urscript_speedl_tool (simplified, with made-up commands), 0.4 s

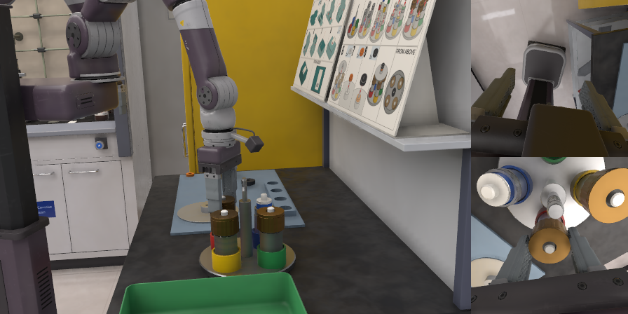R -41 325 974, 0 100 0, -45 0 -89, 52. L -429 211 1627, 0 100 0, 96 0 -29, 94. Base. Camera 442, -1 23 97, 100 4 0

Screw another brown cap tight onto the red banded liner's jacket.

right: speedl(in_tool([0.000, 0.000, 0.000, 0.00, 0.00, 0.01]), a=5)
right: rq_move(72)
left: speedl(in_tool([0.000, 0.000, 0.000, 0.00, 0.00, 0.00]), a=5)
left: rq_move(0)
set_base([0.000, 0.000, 0.000])
